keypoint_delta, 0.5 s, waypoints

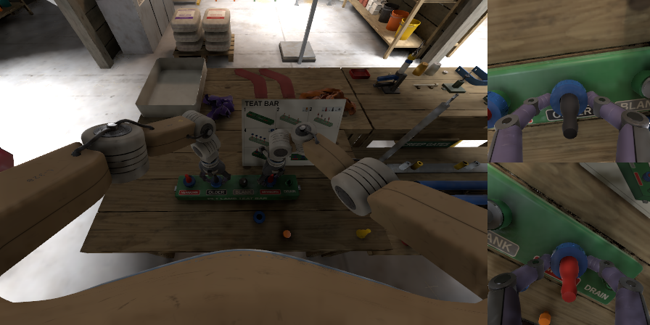R 108 659 338, 0 100 0, 86 1 50, 39, tips 0 -28 146, 0 28 146. L -112 660 336, 0 100 0, 100 0 -9, 39, tips 0 28 146, 0 -27 146. Base. Head 0 57. Camera 737, 0 84 54, 100 0 0

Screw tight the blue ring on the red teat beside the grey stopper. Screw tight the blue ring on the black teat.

R501501500506499522492499481t500524492i500465486 L500500501483500486518500511t500475492i500535485 B500500500 E500500
